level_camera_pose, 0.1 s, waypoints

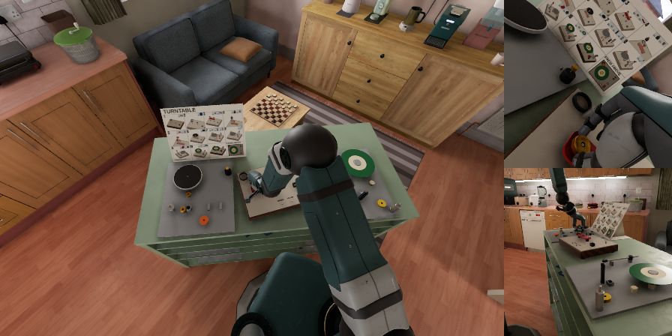R 11 855 429, 0 100 0, -35 0 94, 10, tips 9 30 124, 20 65 125, 6 44 78. Base. Head 32 58. Camera 943, 0 85 53, 100 0 0
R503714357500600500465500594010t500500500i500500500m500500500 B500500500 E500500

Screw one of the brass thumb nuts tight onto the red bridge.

R503714357500600500465500594016t506495500i495505500 E501500
